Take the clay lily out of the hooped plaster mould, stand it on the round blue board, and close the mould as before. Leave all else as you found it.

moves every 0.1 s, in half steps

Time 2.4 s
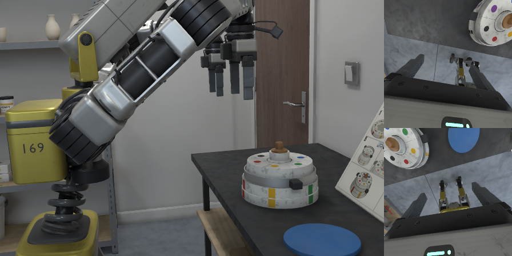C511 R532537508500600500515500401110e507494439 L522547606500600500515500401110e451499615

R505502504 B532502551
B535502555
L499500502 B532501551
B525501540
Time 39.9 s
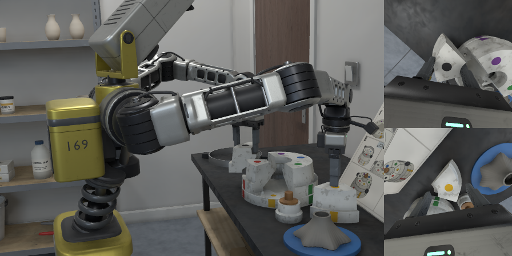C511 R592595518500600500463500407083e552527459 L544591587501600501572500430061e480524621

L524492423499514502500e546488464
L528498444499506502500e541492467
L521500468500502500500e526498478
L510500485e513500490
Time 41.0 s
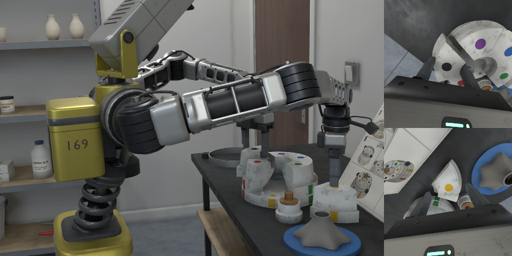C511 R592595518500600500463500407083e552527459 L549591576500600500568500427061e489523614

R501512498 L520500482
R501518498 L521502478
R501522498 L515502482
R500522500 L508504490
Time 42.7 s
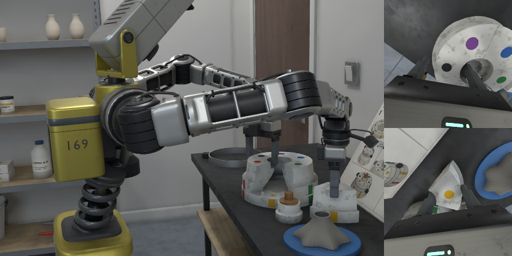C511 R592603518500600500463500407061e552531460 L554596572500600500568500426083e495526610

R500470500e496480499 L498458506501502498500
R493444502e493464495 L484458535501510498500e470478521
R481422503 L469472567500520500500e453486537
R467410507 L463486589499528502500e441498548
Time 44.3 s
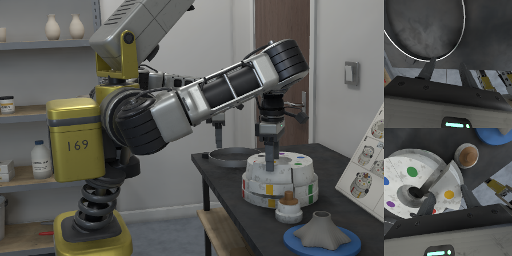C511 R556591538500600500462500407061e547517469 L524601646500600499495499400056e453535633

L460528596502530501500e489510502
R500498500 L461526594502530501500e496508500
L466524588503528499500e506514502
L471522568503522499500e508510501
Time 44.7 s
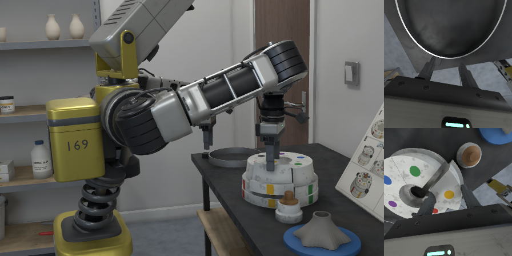C511 R556591539500600500462500407061e547517470 L515607666500600500473500404056e452538634

L481514544500514500500
L494504521500508500500
hold
L500500500
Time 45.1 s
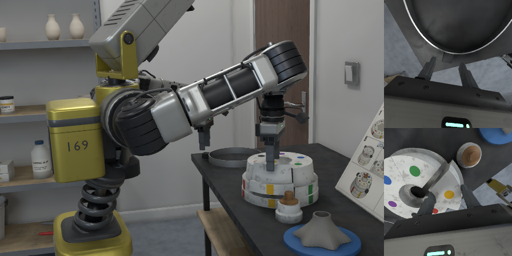C511 R556591539500600500462500407061e547518470 L513609672500600499466500406056e454539634

hold
hold
hold
R506498511 L502506501
R510500523 L503514499
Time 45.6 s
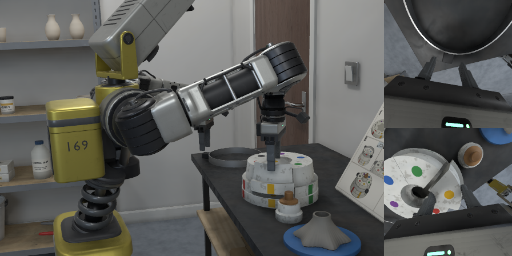C511 R557591541500600500462500407061e547518471 L513610673500600500466500406056e454539634

R509502527 L503522497500498500500
R506502522 L503526497
R504504512 L503526499
R502508505 L500522500
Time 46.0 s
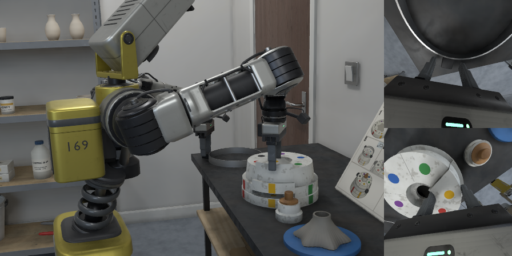C511 R558593545500600500462500407061e547520475 L514615672500600500467500406056e456541633

R502512501 L500518500
R500514500 L500514500
R500512500 L500510500
R500506500 L500506500
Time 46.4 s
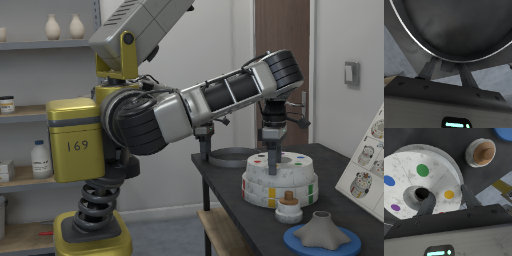C511 R558596545500600500462500407061e547522476 L514618672500600500467500406056e456543633

R500502500 L500504500
hold
hold
hold
R500498500500500500500
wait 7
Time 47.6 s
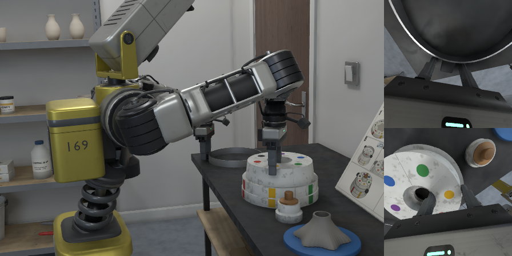C511 R558596545500600500462500407061e547522476 L514619672500600500467500406056e457543633

R500500500500500500522 L500500500500500500460
L500500500500500500460
L500500500500500500476
hold
R500496500 L500496500
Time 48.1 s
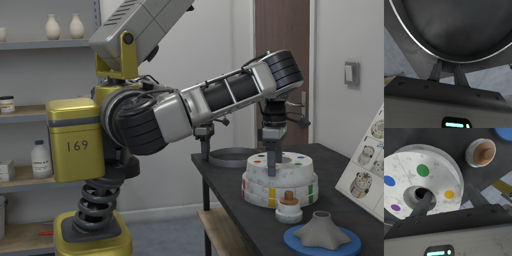C511 R558596545500600500462500407083e547522476 L514619672500600500467500406027e457543633

R498478499 L500484500
R499460491 L502470494500502500500
R496454466 L511454478501508498500
R494458438 L522442461501514498500
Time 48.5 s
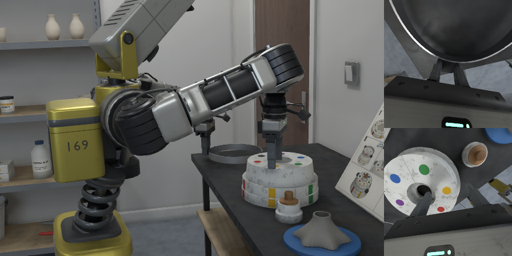C511 R558589542500600500462500407083e547518472 L515613670500600500464500407027e455541634

R492466417 L531438441498520499500
R489474408 L538440429498524499500
R490476404e492476405 L542442426501528498500
R490476404e486480404 L542444426498528499500
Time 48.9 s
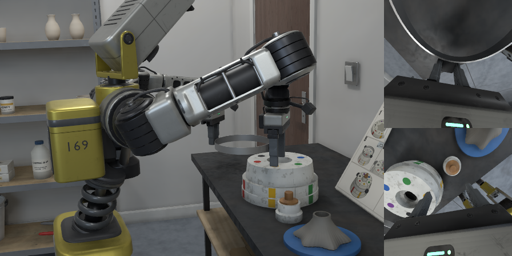C511 R556582522500600500462500407083e547512452 L523600656500600501448501415027e454536633

R489478408e482488409 L543448422498528499500e523474492
R492480417 L544454421498528499500e527474491
R494484438 L545464417498530499500e534482490
R496490460 L549474414498532499500e542484486
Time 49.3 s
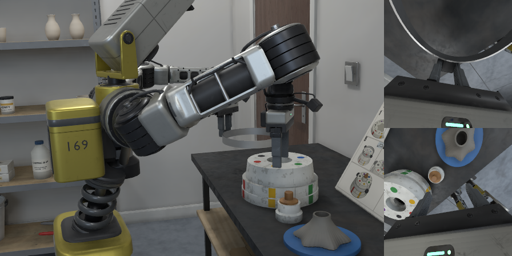C511 R554577504500600500462501407083e542510434 L532589638500600500430500429027e461531631

R497498481 L549484412499532497500e547486484
L549492412499532497500e550488481
R500500500 L549496412498532499500e552490477
L550498410498532499500e558494473
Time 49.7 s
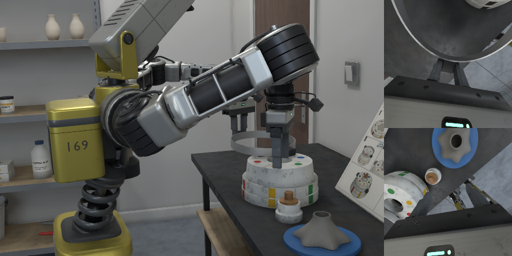C511 R554577502500600500462500407083e542510432 L543587619500600501414500448028e472528627

L550500410498534499500e557494469
L548500411498532499500
L546498415499530497500
L543500422499528497500
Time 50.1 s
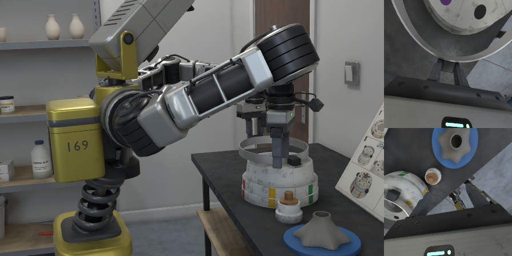C511 R554577502500600500462500407083e542511432 L554587599500600500404500471027e485527619

L533500442500522500500
L521498463498514499500
L508500484498506499500
hold
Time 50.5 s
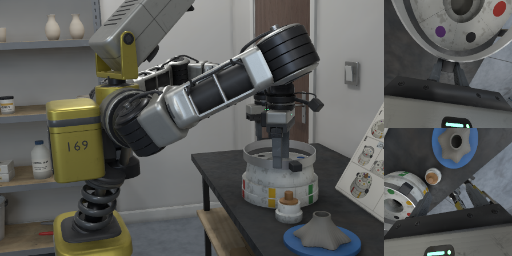C511 R554577502500600500462500407083e542511432 L559587590500600501402500483027e491528614

hold
L500498500
hold
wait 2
L501510503493500497500
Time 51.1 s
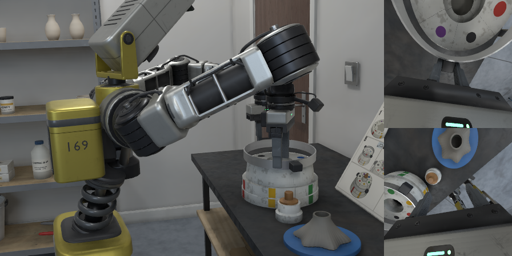C511 R554577502500600500462500407083e542511432 L559588590501600500402501483027e491528614

L502524505486500497500
L502542505e494518509
L501552503496500499500e500520504
L500548500e501520503
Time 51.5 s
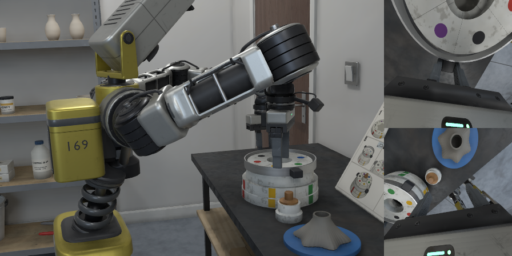C511 R554577502500600500462500407083e542510432 L560597591502600495402501482027e491532616

L498540499
L499528502
L501518503
L501508503
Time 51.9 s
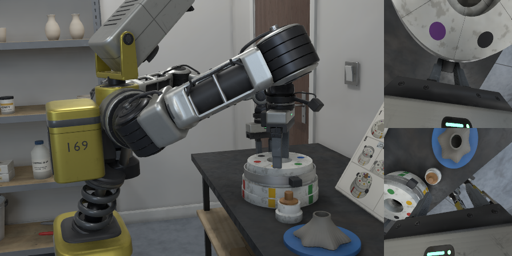C511 R554577502500600500462500407083e542511432 L560603590502600493401501483027e491535616

L500502504
hold
hold
L500500500498500499500
hold
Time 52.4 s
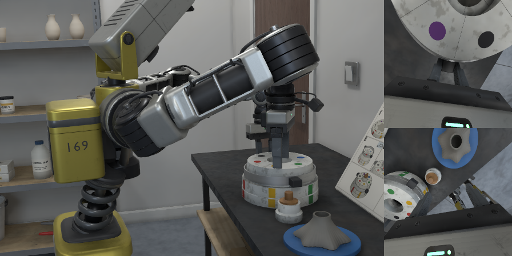C511 R554577502500600500462500407083e542511432 L560603590502600493401501483027e491535616

L500498500500500500500
hold
L500498500500500500529
hold
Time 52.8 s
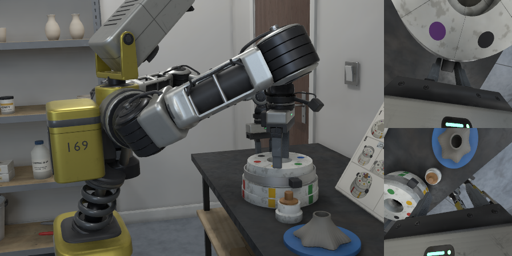C511 R554577502500600500462500407083e542511432 L560603590502600493401501483048e491535616

L500500500
hold
R501504503500500500497 L499490502502500501500
R506514511 L498464506
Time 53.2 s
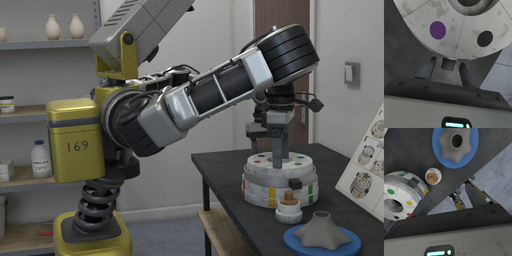C511 R554578503500600500462500407080e542511432 L559601591502600494401501483056e491535616

R512528520 L490444509503500499500
R517546533 L464444520
R524560544 L441450531
R525564546500498500500 L426458535e428480543
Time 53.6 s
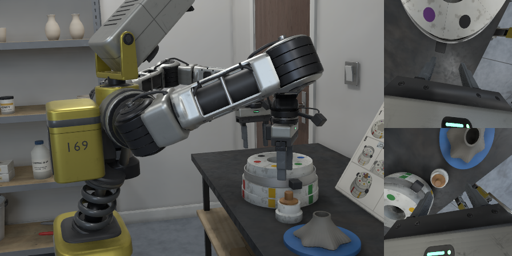C511 R558589511500600499462499407080e546515440 L550589596503600495401502483056e483530621

R523556541 L420464535499500502540e422484540
R517540528 L417466536499500502540e420488535
R509522516 L419466537499500502540
R503508508 L422468536499500502521
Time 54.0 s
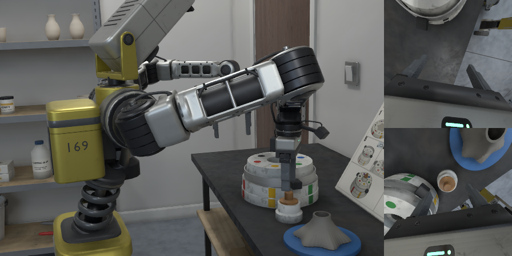C511 R561596516500600500463499407080e549520448 L532581604503600494401502483110e465527629

L433470529
L451480522
L471488512
L489496506
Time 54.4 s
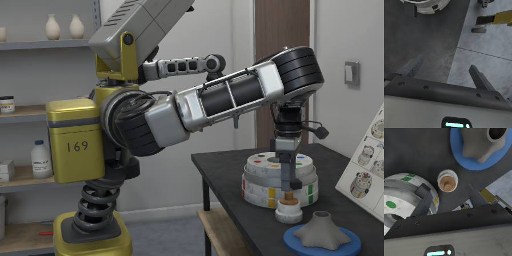C511 R562597516500600500463500407080e549520448 L523577608502600494401501483110e453529632

hold
L500500500
hold
R500500500500502500500 L500500500
R500500500500508500500
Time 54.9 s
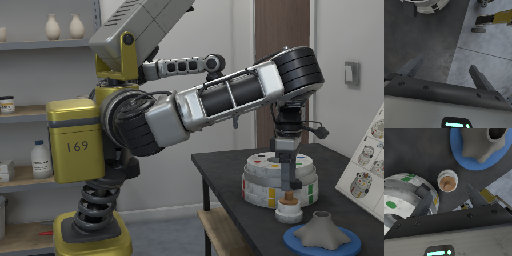C511 R562596516500600500462500407080e549520448 L523577608502600494401501483110e453529632

R500500500500516500500
R500500500500526500500
R500500500500534500500e497490503
R500500500500536500500
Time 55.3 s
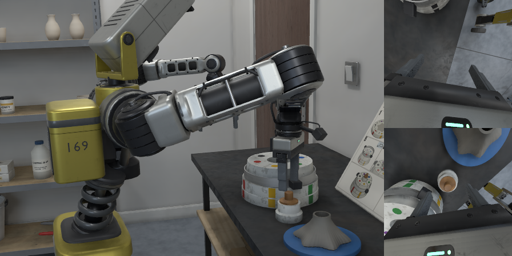C511 R562597516500600500446500416080e549519449 L523577608502600494401501483110e453529632

R500500500500536500500
R500500500500536500500
R500500500500536500500
R500500500500538500500
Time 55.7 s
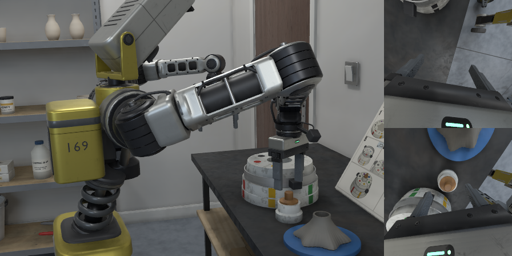C511 R562596516500600500424500435080e549518449 L523577608502600494401501483110e453529632

R500500500500538500500
R500500500500536500500
R502500501501536498500e496488505
R502500501501536498500
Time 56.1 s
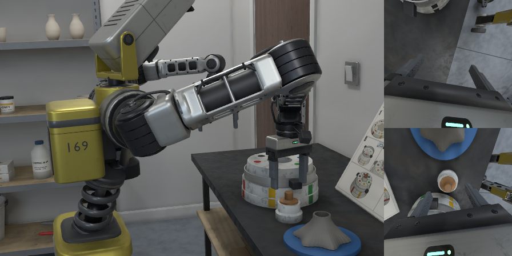C511 R562597516500600500409500459080e548516450 L523577608502600494401501483110e453529632

R500500500500530500500
R498500499500522500500
R500500500500514500500
hold
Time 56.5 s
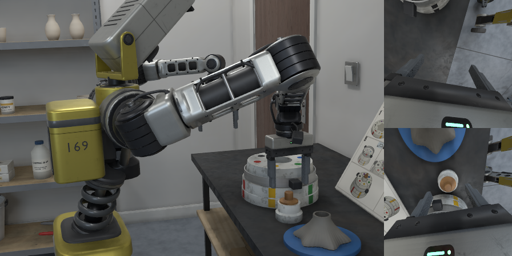C511 R562596516500600500403500476080e548515450 L523577608502600494401501483110e453529632

hold
hold
hold
hold
R500518500
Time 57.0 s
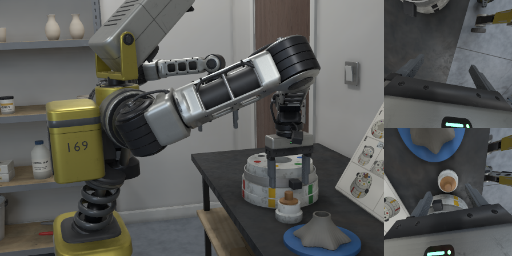C511 R562597516500600500403500476080e548515450 L523577608502600494401501483110e453529632

R500538500
R500550500
R500552500
R500548500
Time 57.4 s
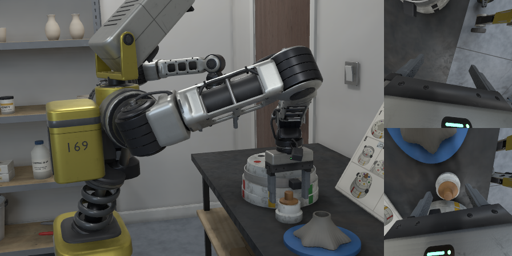C511 R562608516500600500403500476080e550520452 L523577608502600494401501483110e453529632

R500538500
R500526500
R500516500
R500508500
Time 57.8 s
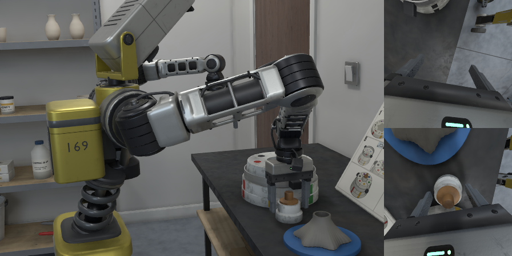C511 R562613516500600500403500476080e551524454 L523577608502600494401501483110e453529632

hold
hold
R500500500500500500464
hold
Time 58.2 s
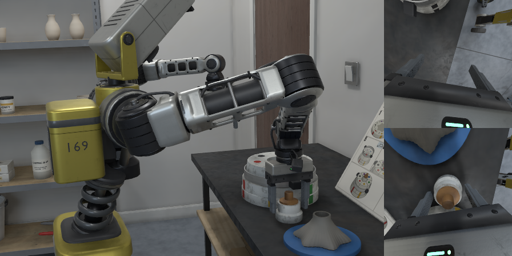C511 R562613516500600500403500476062e551524454 L523577608502600494401501483110e453529632

hold
hold
R500498500
R500486500
R497470501e494478498
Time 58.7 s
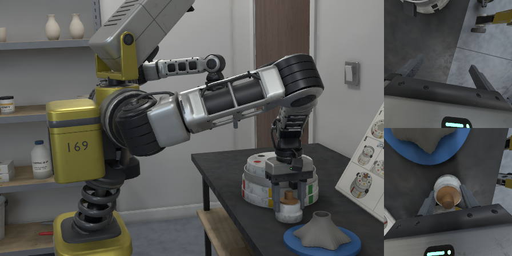C511 R562612516500600500403500477057e551523453 L523577608502600494401501483110e453529632

R487452506
R474440516
R460430525
R448426529
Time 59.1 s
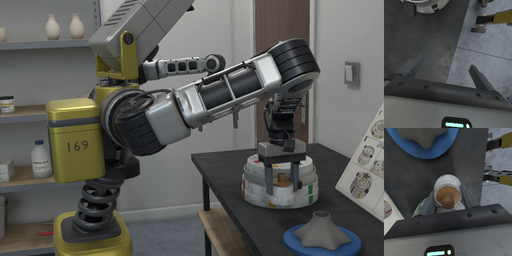C511 R556600519500600500403500476057e548516454 L523577608502600494401501483110e453528632

R443426531
R446430535
R457444543500502500500e482468536
R474462554e486480548
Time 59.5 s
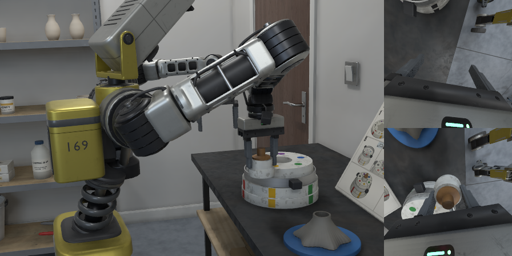C511 R545585527501600500403501477057e544507459 L523577608502600494401501483110e453528632

R511480566e494502560
R544494575e499522568
R557500578e499532573
R560500577e496536576
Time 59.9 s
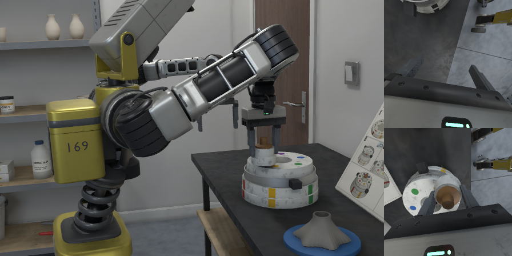C511 R552582543500600499403500477057e543511474 L523577608502600494401501483110e453529632

R559500575e489536577
R555500569501502498500
R542500551
R526500532
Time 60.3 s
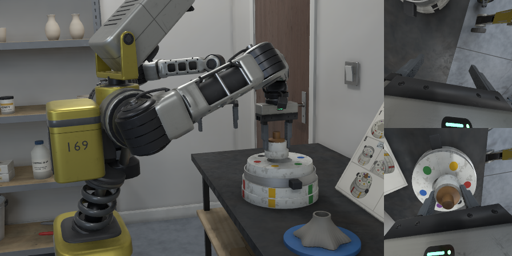C511 R563582558500600499402499478057e540519490 L523577608502600494401501483110e453529632

R514500514
hold
R503500499500500500500
hold
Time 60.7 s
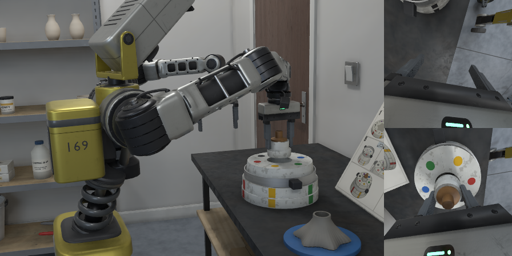C511 R564582560500600500402500478057e539521492 L523577608502600494401501483110e453529632

hold
R500498500
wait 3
R500514500
R500528500
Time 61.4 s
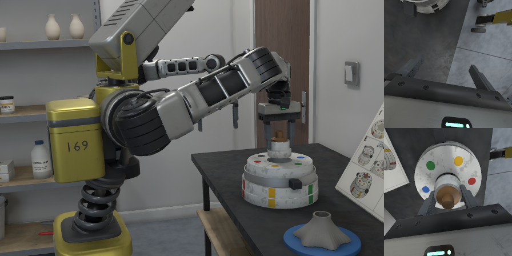C511 R564583560500600500402500478057e539521493 L523577608502600494401501483110e453529632

R502534501
R500532500
R497524501
R500516500500500500523
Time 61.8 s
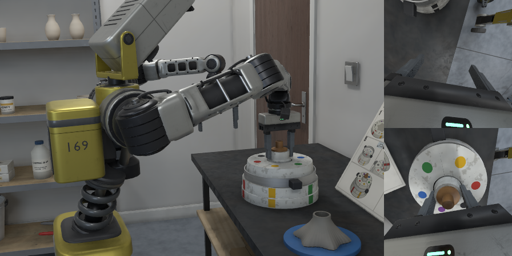C511 R564590560500600500402500478057e540524493 L523577608502600494401501483110e453529632

hold
hold
hold
R500498500
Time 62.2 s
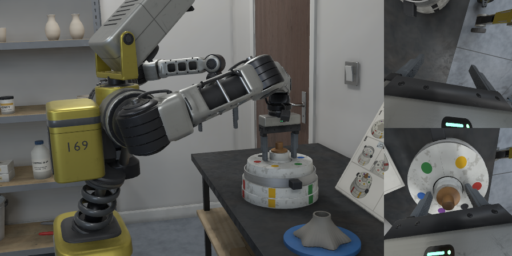C511 R565591560500600500402500478080e540525493 L523577608502600494401501483110e453529632

R500480500
R500460500
R500438500
R494426498
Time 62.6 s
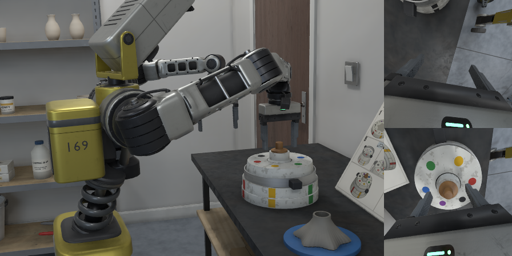C511 R565581560500600500402500478080e539521493 L523577608502600494401501483110e453529632

R474434483
R455448467
R442460456
R434468450500500500530
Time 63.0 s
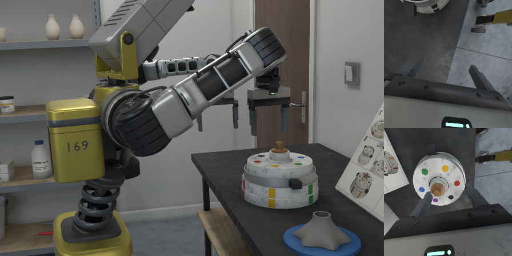C511 R554570552501600500402501478080e540511483 L523577608502600494401501483110e453529632

R435472453e495452442
R440476457e490458453
R455482467
R473488481
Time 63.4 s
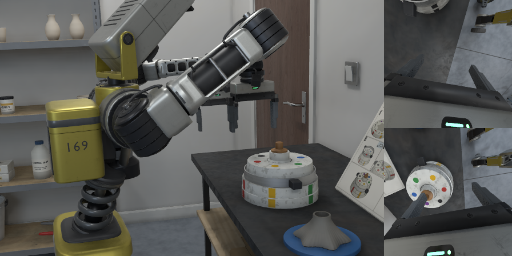C511 R543565544501600500402501478110e538502473 L523577608502600494401501483110e453529632

R487496490
R497500497499500502500
hold
R500500500
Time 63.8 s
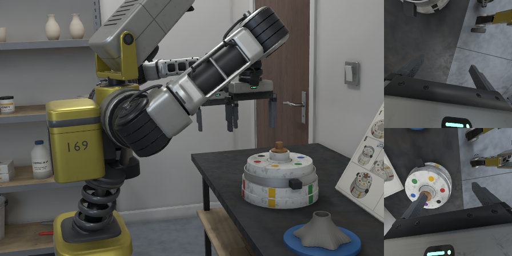C511 R542565543500600500402500478110e538501471 L523577608502600494401501483110e453529632

hold
hold
hold
hold
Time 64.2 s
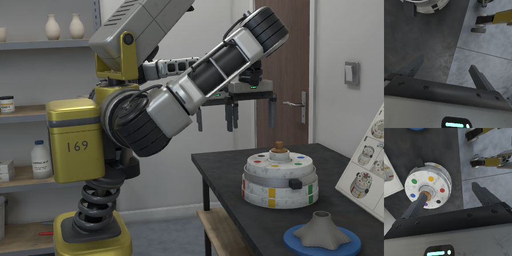C511 R542565543500600500402500478110e538501472 L523577608502600494401501483110e453529632

hold
hold
hold
hold
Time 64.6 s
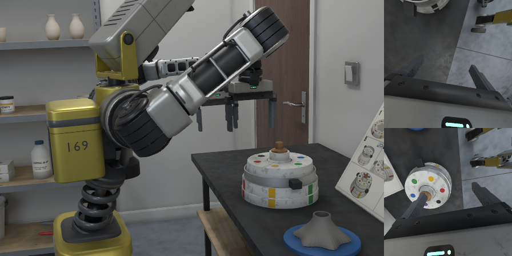C511 R542565543500600500402500478110e538501472 L523577608502600494401501483110e453529632

done
